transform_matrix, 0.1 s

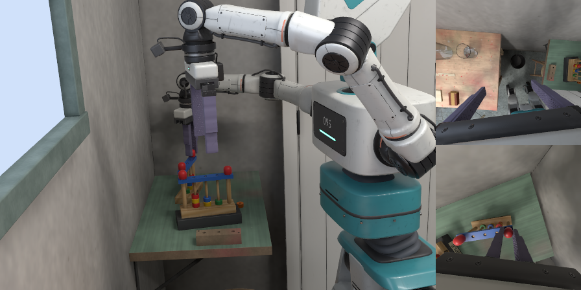R 388 -686 141, 0 -1 -100, -66 -75 0, 25. L 474 121 415, 0 0 -100, 0 -100 0, 128. Base. Camera 674 1291 750, -18 -94 -28, -98 21 -6
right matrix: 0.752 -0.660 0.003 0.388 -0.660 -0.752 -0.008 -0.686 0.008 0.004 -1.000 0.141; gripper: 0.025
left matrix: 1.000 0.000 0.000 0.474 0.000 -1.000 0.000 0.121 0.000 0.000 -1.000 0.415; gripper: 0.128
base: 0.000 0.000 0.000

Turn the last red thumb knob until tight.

right matrix: 0.704 -0.710 0.003 0.388 -0.710 -0.704 -0.009 -0.686 0.008 0.004 -1.000 0.140; gripper: 0.000
